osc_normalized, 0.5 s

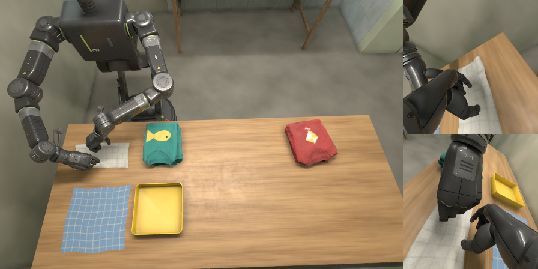R 600 -83 62, -16 -4 -99, 22 97 -8, 32, tips 15 14 125, 15 79 126, 6 44 75, -10 40 66, -21 39 59. L 522 -39 64, 0 6 -100, -23 97 6, 31, tips 15 -15 124, 15 -79 126, 7 -43 75, -10 -40 66, -21 -39 59. Base. Camera 969 443 1074, -42 2 -91, 7 100 -1

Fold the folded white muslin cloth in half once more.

[-0.018, 0.107, -0.069, 0.046, -0.078, 0.293, 0.31, -0.002, -0.006, 0.000, 0.000, 0.000, 0.000, 0.000, 0.000, 0.000, 0.000, 0.000, 0.000, 0.000, 0.000, 0.000, -0.051, -0.107, -0.065, -0.055, -0.093, -0.270, 0.32, -0.001, 0.007, 0.000, 0.000, 0.000, 0.000, 0.000, 0.000, 0.000, 0.000, 0.000, 0.000, 0.000, 0.000, 0.000, 0.000, 0.000, 0.000]
